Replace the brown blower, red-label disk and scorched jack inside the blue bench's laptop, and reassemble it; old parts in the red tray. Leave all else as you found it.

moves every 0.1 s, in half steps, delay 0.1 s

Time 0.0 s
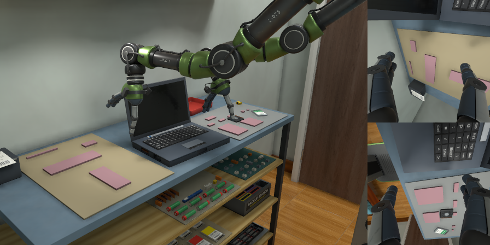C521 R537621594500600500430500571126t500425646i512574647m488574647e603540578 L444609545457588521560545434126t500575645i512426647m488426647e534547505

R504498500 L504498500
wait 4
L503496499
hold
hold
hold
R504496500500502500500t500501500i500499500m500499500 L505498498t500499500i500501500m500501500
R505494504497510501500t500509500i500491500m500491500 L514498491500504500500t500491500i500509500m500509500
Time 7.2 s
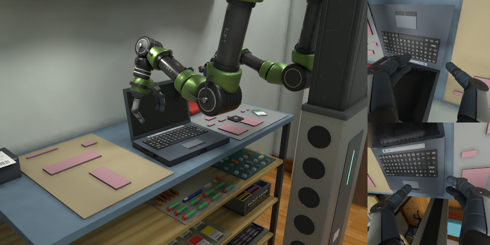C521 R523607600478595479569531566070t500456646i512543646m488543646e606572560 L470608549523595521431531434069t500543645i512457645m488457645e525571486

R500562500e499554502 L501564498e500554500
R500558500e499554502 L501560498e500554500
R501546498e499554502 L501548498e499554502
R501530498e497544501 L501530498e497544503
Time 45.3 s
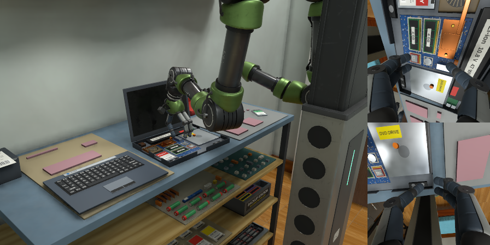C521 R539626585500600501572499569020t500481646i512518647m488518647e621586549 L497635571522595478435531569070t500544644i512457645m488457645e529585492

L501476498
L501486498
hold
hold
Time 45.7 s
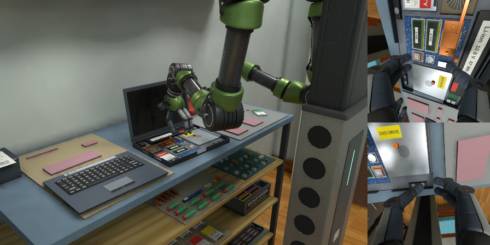C521 R539626585500600501572499569020t500481646i512518647m488518647e621586549 L497632571522595478435531569070t500544644i512457645m488457645e529585492

hold
L495502502
L491506507499498502500
L485508511
L484508513
L485510511
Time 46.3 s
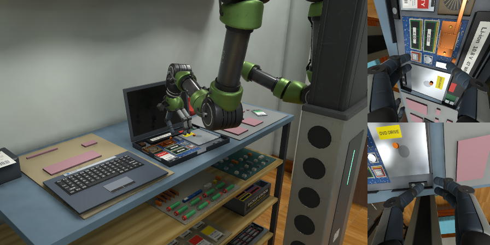C521 R539626585500600501572499569020t500481646i512518647m488518647e621586549 L496633572521595477434531569070t500544644i512457645m488457645e528585493

L490510509
L494512504
L497510503
L500510500
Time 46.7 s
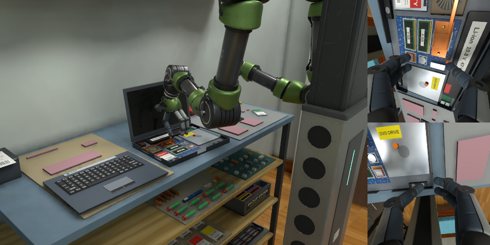C521 R539626585500600501572499569020t500481646i512518647m488518647e621586549 L494635574521595477434531568070t500544644i512457645m488457645e527584495

hold
L503504497
L504504495
L505504493
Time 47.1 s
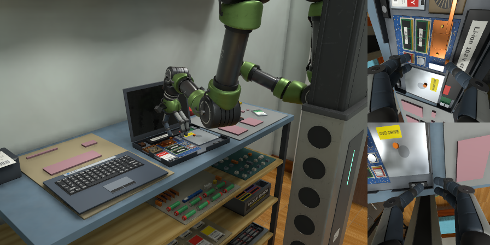C521 R539626585500600501572499569020t500481646i512518647m488518647e621586549 L493636574521595477434531569070t500544644i512457645m488457645e527584495

L507504494
L507502492
L507502492
L507502492
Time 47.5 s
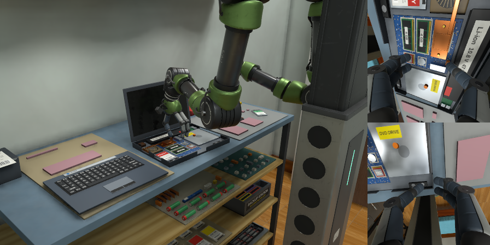C521 R539626585500600501572499569020t500481646i512518647m488518647e621586549 L494637573521595478434531569070t500544644i512457645m488457645e528584494

L507504492
Lt500499500
L505504493
Lt500498500
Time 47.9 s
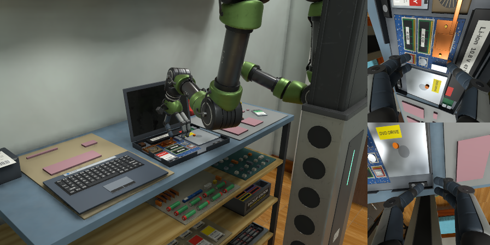C521 R539626585500600501572499569020t500481646i512518647m488518647e621586549 L495637573520595478434530569071t500546644i512457645m488457645e528585493

Lt500497500
hold
hold
Lt500498501
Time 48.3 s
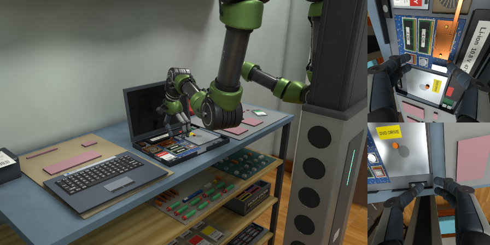C521 R539626585500600501572499569020t500481646i512518647m488518647e621586549 L495637573520595478434530569071t500545644i512457645m488457645e528585493

hold
hold
hold
Lt500503500
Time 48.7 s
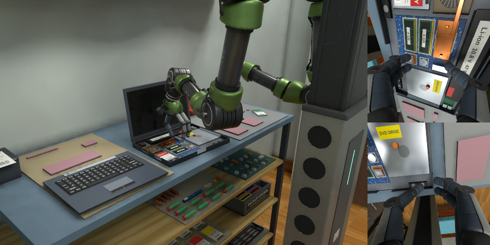C521 R539626585500600501572499569020t500481646i512518647m488518647e621586549 L495637572521595478434530569066t500541644i512457645m488457645e528585493

hold
L501496498
L501494498501502498500
L500492500
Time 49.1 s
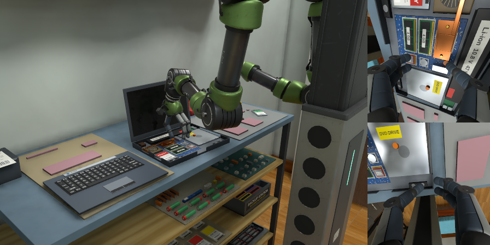C521 R539626585500600501572499569020t500481646i512518647m488518647e621586549 L495637572521595477434531569069t500544644i512457645m488457645e528585493

L497492503
L496494505498500499500
L494496504
L496500505
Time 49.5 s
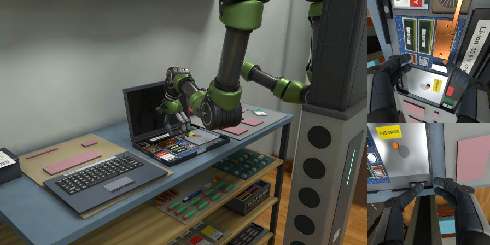C521 R539626585500600501572499569020t500481646i512518647m488518647e621586549 L495636573522595477435531569069t500544644i512457645m488457645e528584494

L497504503
L500506500
L503506497
L504506495
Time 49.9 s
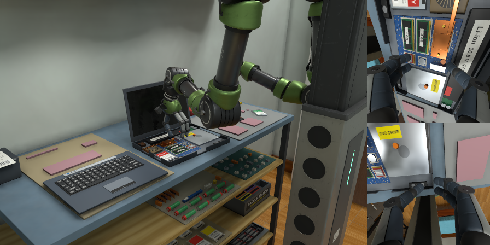C521 R539626585500600501572499569020t500481646i512518647m488518647e621586549 L494637573522595477435532569069t500544644i512457645m488457645e527584495

L507504494
L507504494
L507502492
L507502492
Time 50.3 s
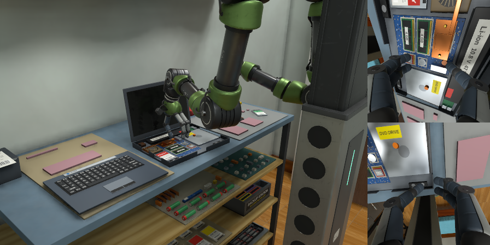C521 R539626585500600501572499569020t500481646i512518647m488518647e621586549 L495638573522595477435532569069t500544644i512457645m488457645e528584494

L508502490
L508500490
L509500488
L511500489
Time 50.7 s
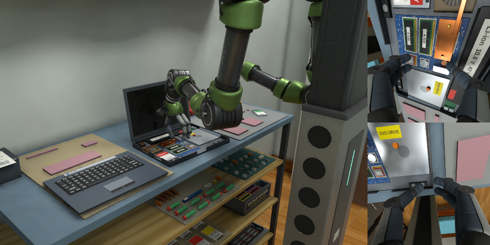C521 R539626585500600501572499569020t500481646i512518647m488518647e621586549 L496638572522595477435532569069t500544644i512457645m488457645e528585493

L511500487
L511498489
hold
hold
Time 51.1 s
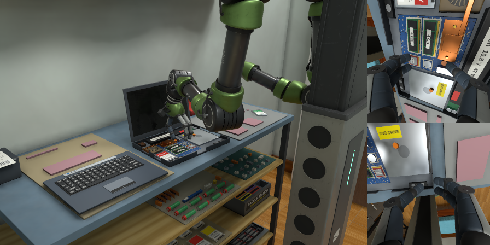C521 R539626585500600501572499569020t500481646i512518647m488518647e621586549 L497638570522595477435532569069t500544644i512457645m488457645e529585491

hold
L501500498
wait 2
L505500493502500501500
L509500488
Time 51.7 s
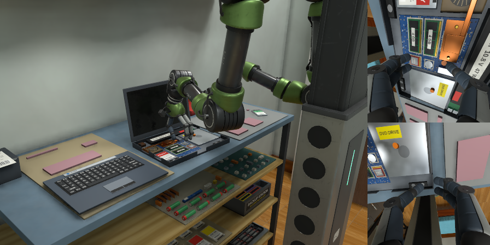C521 R539626585500600501572499569020t500481646i512518647m488518647e621586549 L498638570522595477435532569069t500544644i512457645m488457645e530585491

L511500487
L511498487
L511500487
L511500487
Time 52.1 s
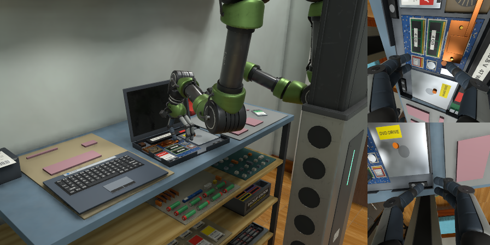C521 R539626585500600501572499569020t500481646i512518647m488518647e621586549 L499639568522595478435531569069t500544644i512457645m488457645e531586489

L511500487
L511498489
L508498490
hold
